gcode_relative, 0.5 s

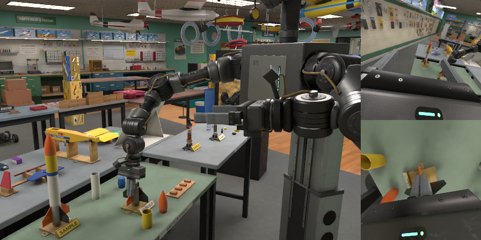R 573 -284 83, 13 12 -98, 70 -71 0, 1. L 481 313 538, 74 -67 -7, -67 -74 -4, 110. Base. Camera 748 909 668, -31 -93 -22, -95 32 0

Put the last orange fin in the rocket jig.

T1 G91 G1 X0.0 Y0.0 Z0.0 A-0.1 B-0.1 C-0.5 S26.3
